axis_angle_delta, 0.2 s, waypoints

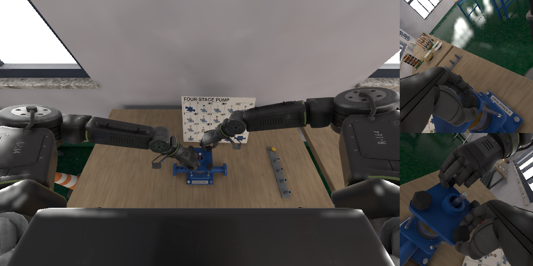R 403 -44 1026, 1 -2 -100, -4 100 -2, 20, tips 11 23 104, 20 57 106, 5 55 104, -8 34 52, -17 33 47. L 314 44 1024, 1 1 -100, 23 97 1, 21, tips 13 -23 104, 20 -56 105, 5 -57 105, -8 -34 51, -17 -33 47. Base. Head 0 57. Camera 124 0 1589, 54 0 -84, 0 -100 0

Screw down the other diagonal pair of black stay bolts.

right position: -0.5 0.2 0.0; rotation: 0.04 0.01 -1.00 26.8; gripper: 0.5; thumb: 0.4 1.2 -0.3; index: -0.2 -0.9 -0.3; middle: 0.0 -0.4 -0.1; ring: 0.0 0.0 -0.2; little: 0.0 0.0 -0.1
left position: 0.2 -0.1 0.1; rotation: 0.00 0.00 -1.00 27.4; gripper: 0.6; thumb: 0.1 -1.3 -0.4; index: -0.1 0.8 -0.2; middle: 0.0 0.7 -0.2; ring: 0.0 0.0 -0.1; little: 0.0 0.0 -0.2
base: 0.0 0.0 0.0
